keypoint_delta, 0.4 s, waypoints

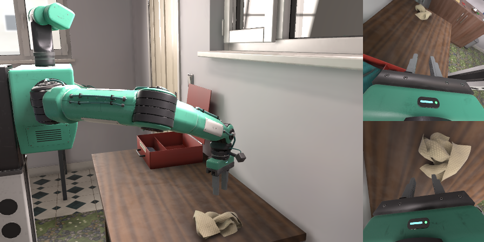R 131 508 1075, 0 100 0, -64 0 -77, 44. L -172 397 1532, 30 55 -78, -86 -21 -47, 32. Base. Camera 618, 0 23 97, 100 2 0

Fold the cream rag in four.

R487520503519499476483500525 L479535477508467487506456475 B500500500
